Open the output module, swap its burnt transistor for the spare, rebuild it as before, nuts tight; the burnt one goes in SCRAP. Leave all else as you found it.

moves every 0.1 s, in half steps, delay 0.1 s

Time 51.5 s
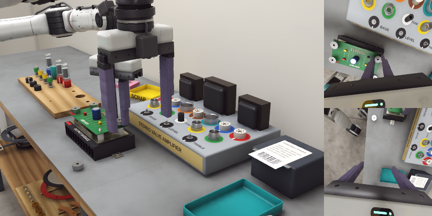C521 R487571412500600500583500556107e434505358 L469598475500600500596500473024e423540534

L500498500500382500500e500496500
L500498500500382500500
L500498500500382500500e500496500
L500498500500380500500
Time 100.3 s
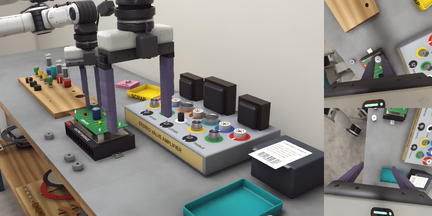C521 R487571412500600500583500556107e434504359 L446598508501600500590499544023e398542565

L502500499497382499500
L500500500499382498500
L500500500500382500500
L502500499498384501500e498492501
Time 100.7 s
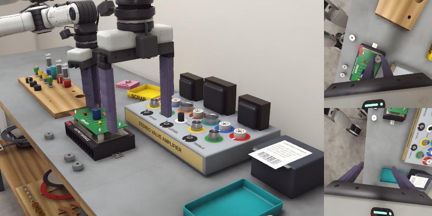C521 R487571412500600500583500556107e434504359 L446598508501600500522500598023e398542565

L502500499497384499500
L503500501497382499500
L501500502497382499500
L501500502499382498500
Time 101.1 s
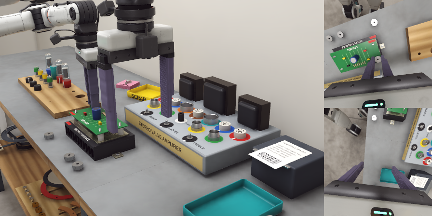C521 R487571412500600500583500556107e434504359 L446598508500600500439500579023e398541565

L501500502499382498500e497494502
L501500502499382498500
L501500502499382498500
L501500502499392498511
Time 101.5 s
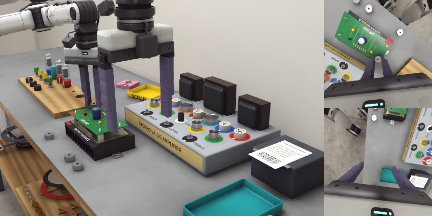C521 R487571412500600500583500556107e434504359 L446598508500600500400500503023e398540565

L501500502499432498500
hold
L500502500499496498500
L499502498500508500500
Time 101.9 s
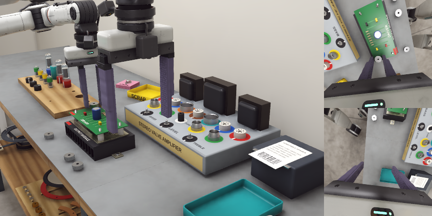C521 R487571412500600500583500556107e434504359 L446598508501600500407501462034e397540565

L500500500500550500500e498496501
L502500499500594500500
L500500500502614499500
L500500500502618499500
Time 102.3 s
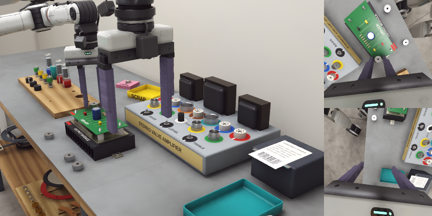C521 R487571412500600500583500556107e434504359 L446598508501600500400501508034e398540565

L500500500500618500500e498498501
L500500500501618502500
L500500500502620499500
L500500500502620499500
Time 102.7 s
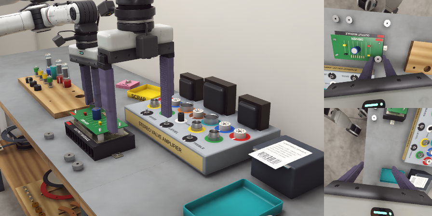C521 R487571412500600500583500556107e434504359 L446598508501600500444500583034e398541565

L500500500502618499500
L500500500500618500500e500500500
Re502504499 L500500500503618501500
L500500500503618501500
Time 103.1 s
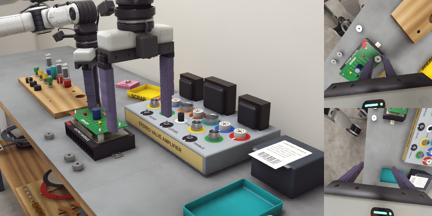C521 R487571412500600500583500556107e434504358 L446598508501600499529500596034e398542565

L500500500502618499500e498500501
L500500500500618500500
L498500501500618500500
L500500500502618499500
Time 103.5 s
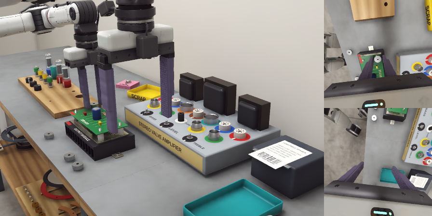C521 R487571412500600500583500556107e434505358 L446598508501600500593500537034e398542565

L500500500502618499500e498500501
L500500500502620499500
L500500500502618499500
L500500500500618500500
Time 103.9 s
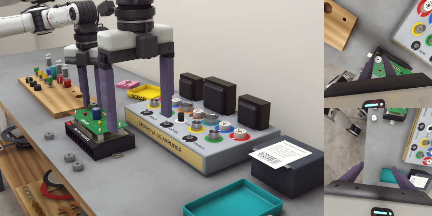C521 R487571412500600500583500556107e434505358 L446598508501600500587499451034e398543565

L502500499501618502500e503500501
L500500500502618499500
L500500500502618499500
L500500500500618500500e501500502
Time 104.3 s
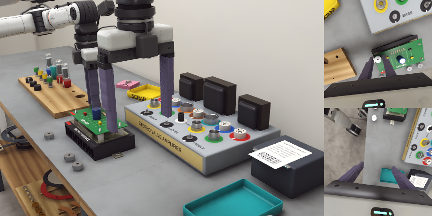C521 R487571412500600500583500556107e434505358 L446598508501600500517500401034e398544565

L500500500500618500500
L500500500502610499466
L500500500502570499500
L500500500500526500500
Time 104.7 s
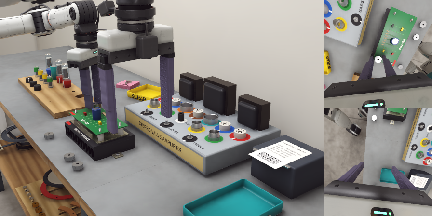C521 R487571412500600500583500556107e434505358 L446598508501600500437501422034e398544565

hold
hold
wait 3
L500500500498450501500
L500500500498400501500e501494502
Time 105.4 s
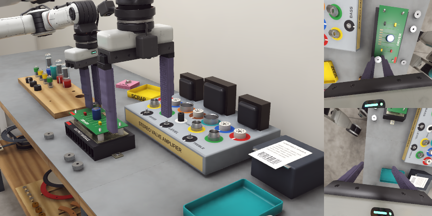C521 R487571412500600500583500556107e434505358 L446598508501600500439501421024e398544565

L500500500498382501500
L500500500498382501500
L500500500498382501500e499498503
L500500500497382499500
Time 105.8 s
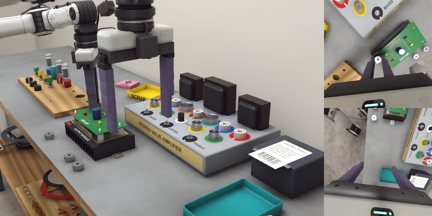C521 R487571412500600500583500556107e434505358 L446598508501600500533500406024e398543565

L500500500497382499500
Re498500501 L500500500497382499500e498494501
L500500500497382499500
L500500500497382499500
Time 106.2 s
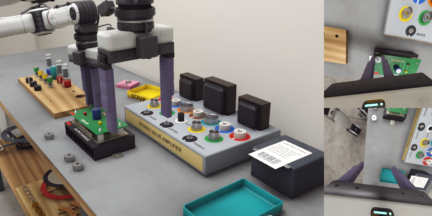C521 R487571412500600500583500556107e434504359 L446598508500600500590500456024e398542565

L502500499499382498500
L502500499500380500500e500494500
L502500499499380498500
L502500499499382498500
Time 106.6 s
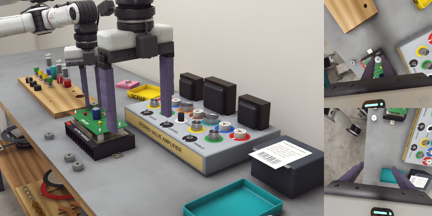C521 R487571412500600500583500556107e434504359 L446598508500600500591499542024e398542565

L502500499499382498500
L502500499499382498500e498494501
L502500499497382499500
L503500501497382499500
